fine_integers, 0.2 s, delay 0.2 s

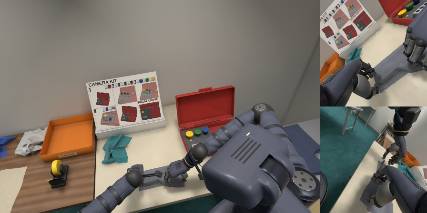R 402 25 42, 1 3 -100, 26 96 3, 42, tips 15 18 124, 21 75 126, 4 76 125, -12 76 121, -28 78 109. L 477 180 56, 0 0 -100, -97 26 0, 29, tips 15 -25 124, 21 -69 126, 4 -70 125, -13 -70 122, -28 -72 109. Base. Camera -77 249 977, 72 -26 -64, -39 -92 -7
40212,2475,4189,4187,31104,484,4232,1501,1833,12422,2117,7540,12558,438,7591,12494,-1226,7610,12138,-2761,7811,10929,47733,18025,5626,-19105,24896,-29,2900,1515,-2546,12392,2092,-6931,12585,365,-6961,12498,-1252,-7012,12163,-2757,-7233,10928,0,0,0

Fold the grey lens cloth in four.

40181,2443,2294,4206,31118,469,4265,1511,1858,12422,2117,7552,12557,435,7666,12499,-1232,7665,12134,-2756,7795,10930,47623,18014,2836,-19012,24988,-23,3038,1521,-2389,12411,2092,-6937,12498,362,-6954,12501,-1259,-7091,12170,-2749,-7240,10927,-7,0,2
